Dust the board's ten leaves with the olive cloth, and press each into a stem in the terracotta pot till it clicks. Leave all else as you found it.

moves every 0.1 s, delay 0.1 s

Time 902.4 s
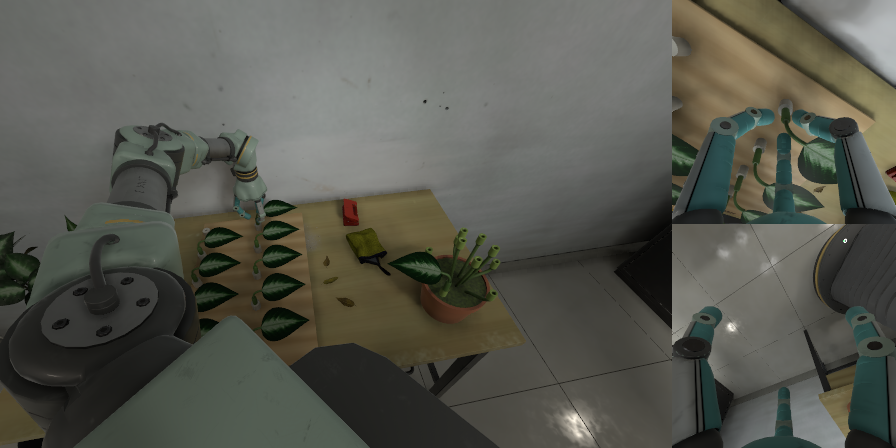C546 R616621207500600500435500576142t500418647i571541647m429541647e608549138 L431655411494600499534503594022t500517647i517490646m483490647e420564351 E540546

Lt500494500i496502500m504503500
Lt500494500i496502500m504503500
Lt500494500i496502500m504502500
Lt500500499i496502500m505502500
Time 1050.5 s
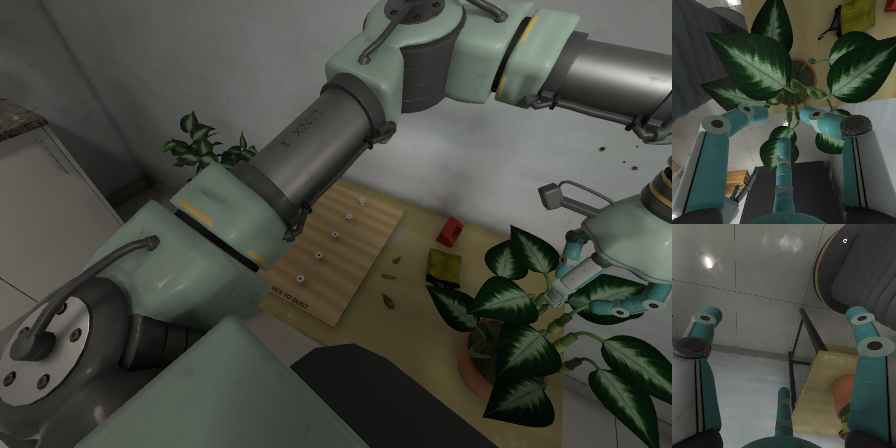C546 R615622207500600500435500576142t500418647i571541647m429541647e607550138 L572578300497600501515500599043t500530646i526485646m475485646e514519334 E540546

L460481490t500504500i504498500m496498500e480492511
L465484492t500504500i504498500m496498500
L472487493m497498500
L479490495
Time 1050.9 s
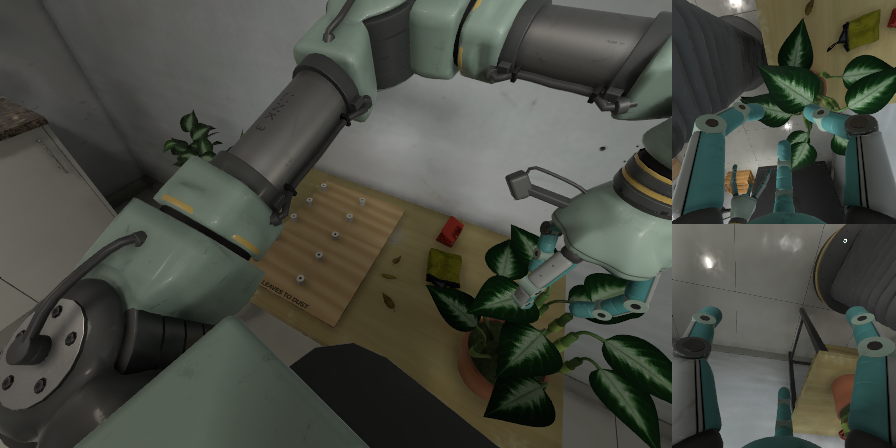C546 R615621207500600500435500576142t500418647i571541647m429541647e607549138 L559571296497600501515500599053t500535646i530483646m470483646e506514339 E540546

L487494497
hold
hold
hold
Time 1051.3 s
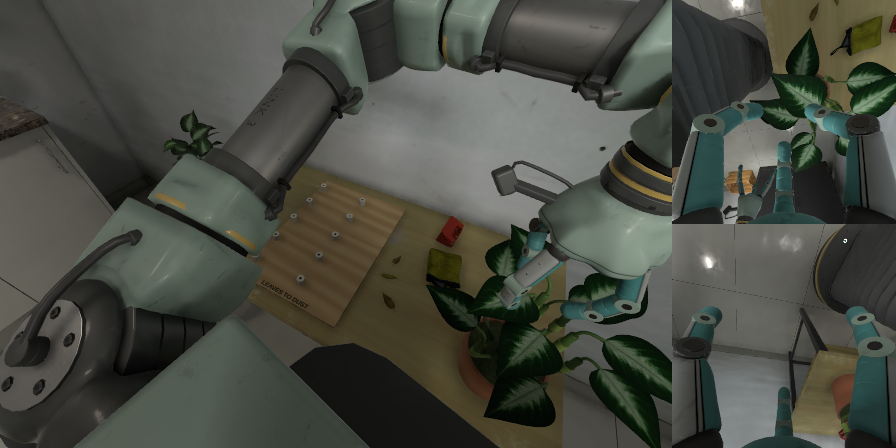C546 R615621207500600500435500576142t500418647i571541647m429541647e607549138 L555570295497600501515500599056t500535646i531482646m469482647e503513340 E540546

hold
hold
hold
hold
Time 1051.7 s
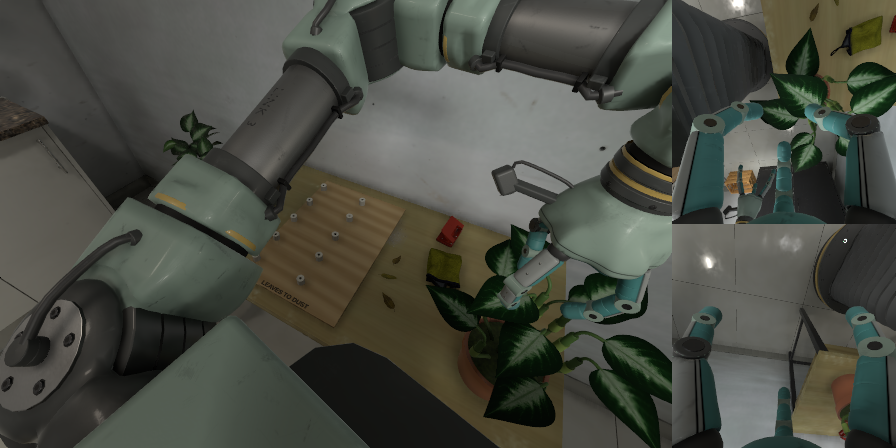C546 R615621207500600500435500576142t500418647i571541647m429541647e607549138 L555570295496600501515500599056t500535646i531482646m469482647e503513340 E540546

hold
hold
hold
hold
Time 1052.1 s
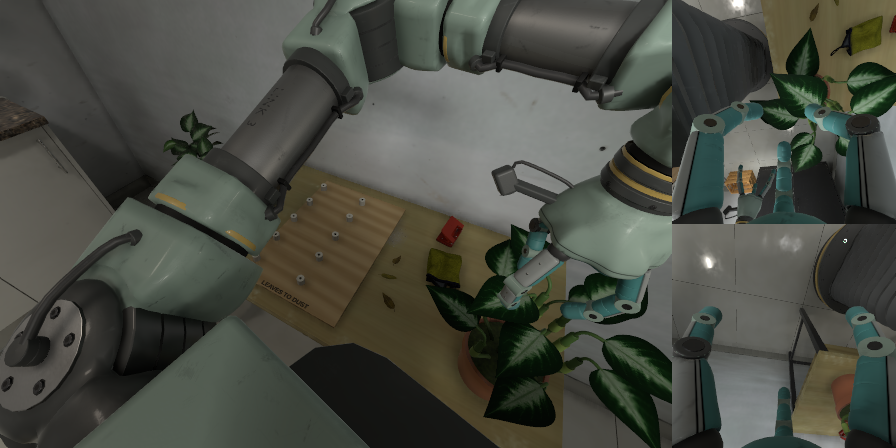C546 R615621207500600500435500576142t500418647i571541647m429541647e607549138 L555570295496600501515500599056t500535646i531482646m469482647e503513340 E540546

done
